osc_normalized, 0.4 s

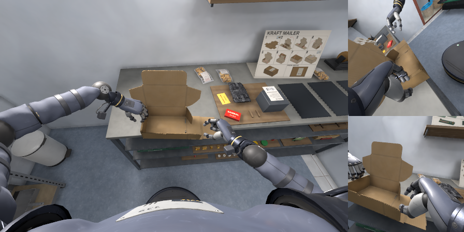R 407 -169 948, 35 55 -76, 92 -7 37, 16, tips 14 25 124, 15 69 126, 7 43 74, -10 40 66, -21 39 59. L 500 151 915, 1 -2 -100, 8 100 -2, 21, tips 15 -26 124, 21 -61 123, 4 -64 123, -12 -68 121, -27 -70 109. Base. Head -4 56. Camera 116 -5 1501, 56 -3 -83, -6 -100 0

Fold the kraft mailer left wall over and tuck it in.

[0.000, 0.000, 0.000, 0.000, 0.000, 0.000, 0.66, 0.000, 0.000, 0.000, 0.000, 0.000, 0.000, 0.000, 0.000, 0.000, 0.000, 0.000, 0.000, 0.000, 0.000, 0.000, -0.001, 0.000, 0.055, 0.000, 0.000, 0.000, 0.25, 0.000, 0.000, 0.000, 0.005, -0.034, 0.005, -0.001, -0.021, 0.008, 0.000, 0.000, 0.000, 0.000, 0.000, 0.000, 0.000, 0.000, 0.000, 0.000, 0.000]
